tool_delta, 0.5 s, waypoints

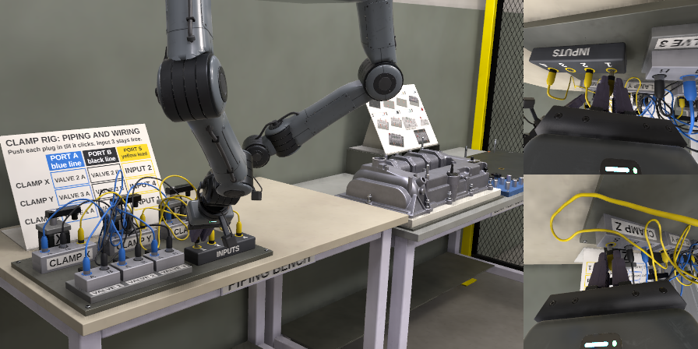R -151 447 1595, -69 71 14, -18 1 -98, 12. L -136 458 1358, -30 71 64, -91 -2 -41, 12. Base. Camera 537, 1 22 97, 100 -2 0

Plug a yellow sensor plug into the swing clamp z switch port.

R499503505500500500488 L500499500500500500488 B500500500
